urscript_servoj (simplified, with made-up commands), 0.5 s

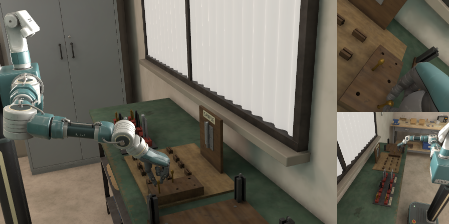R joints 84 94 -95 79 106 -44 -23, 458 -601 873, 0 0 -100, 100 1 0, 0, tips 15 35 124, 17 56 126, 7 44 67, -9 40 59, -21 40 54. Torso joints 630. Base. Camera 187 -1647 1490, 28 90 -33, 95 -31 -6
servoj([1.4724, 1.6425, -1.6600, 1.3703, 1.8465, -0.7762, -0.4004])
rq_move(255)
set_thumb([0.015, 0.035, 0.124])
set_index([0.017, 0.056, 0.126])
set_middle([0.007, 0.044, 0.067])
set_ring([-0.009, 0.040, 0.059])
set_little([-0.021, 0.040, 0.054])
set_torso([0.630])
set_base([0.000, 0.000, 0.0000])

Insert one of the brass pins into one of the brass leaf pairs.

servoj([1.5074, 1.6559, -1.5789, 1.3844, 1.7941, -0.8866, -0.3612])
set_thumb([0.017, 0.049, 0.120])
set_index([0.019, 0.042, 0.120])
set_middle([0.007, 0.044, 0.063])
set_ring([-0.010, 0.041, 0.056])
set_little([-0.021, 0.041, 0.052])
